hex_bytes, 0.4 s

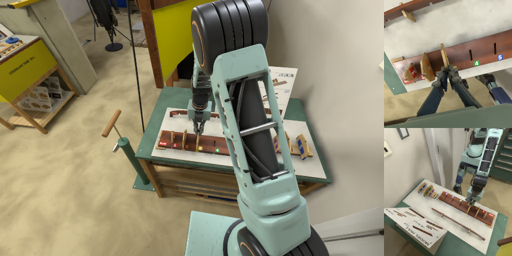R 32 648 490, 0 100 0, 99 0 -15, 5. Base. Head 9 52. Camera 773, 0 78 62, 100 0 0

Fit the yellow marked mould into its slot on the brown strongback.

7FE7FE900800800800FFF800800800800800
